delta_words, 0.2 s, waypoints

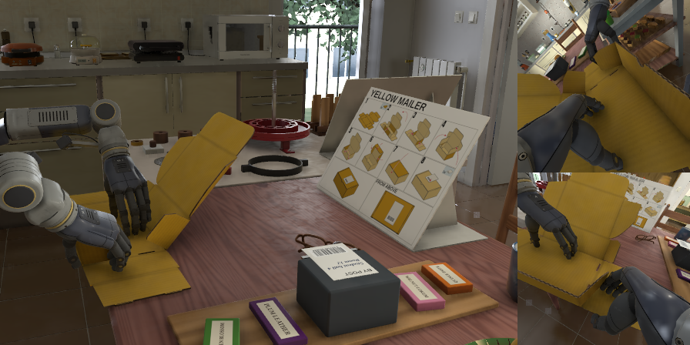R -288 438 887, -17 93 33, 89 0 45, 47, tips 15 16 124, 21 78 125, 4 78 125, -13 78 122, -28 80 110. L -291 454 1100, 2 100 -1, -51 2 86, 96, tips 16 8 124, 21 -101 125, 5 -104 125, -13 -101 122, -28 -99 105. Base. Camera 1219, 0 30 96, 100 -1 0

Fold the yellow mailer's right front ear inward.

R left 10 up 4 away 30 tipaway 0 close 12t501511499i500494499m500497499r500497500l500497500 L left 3 down 12 near 2 tipaway 1 tipleft 1 close 15t501496501i500500500m499499501r500500500l500498499 B500500500
